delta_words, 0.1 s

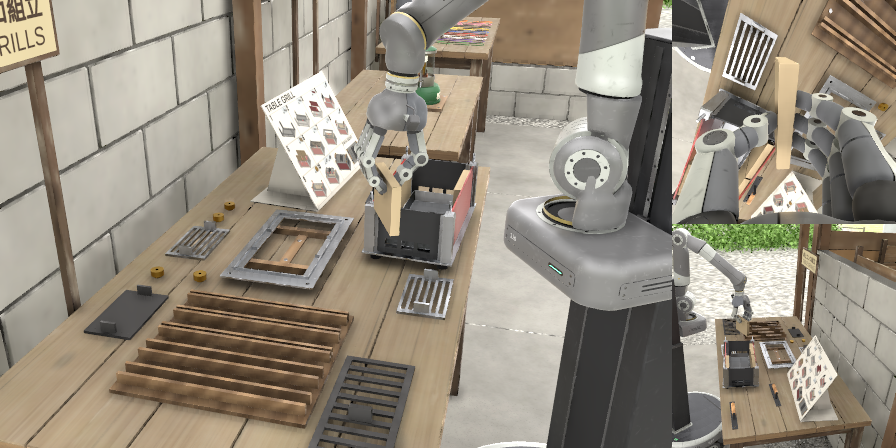R 104 488 1289, -10 99 -2, -98 -10 -16, 13, tips 0 -19 174, 30 17 177, 0 18 177, -30 18 177. Base. Camera 724, 0 41 91, 100 -1 0

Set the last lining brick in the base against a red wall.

R right 34 up 20 away 53 cw 8 tipright 1 close 13t500524488i500486495m500486495r500487495 B500500500
